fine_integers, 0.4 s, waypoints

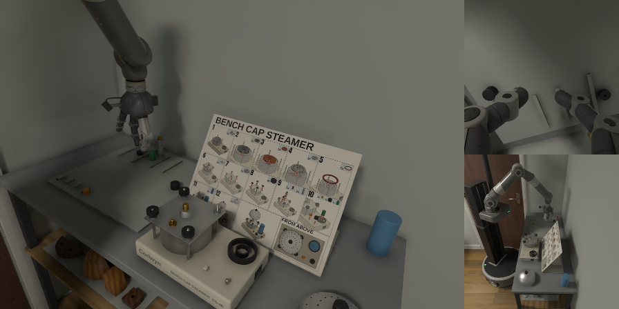R 510 346 936, -1 -1 -100, -7 100 -1, 36, tips 0 -30 176, 30 124 157, 0 29 178, -30 125 157. Base. Camera 282 -511 1342, 51 73 -45, 84 -54 7
50978,34588,93569,1020,-31307,96,3567,0,-3038,17569,3034,12443,15716,0,2860,17811,-3034,12465,15692,0,0,0

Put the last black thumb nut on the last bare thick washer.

52328,40140,92051,11491,-29171,67,3600,0,-3053,17563,3034,12422,15745,0,2858,17840,-3034,12440,15715,0,-1,-4
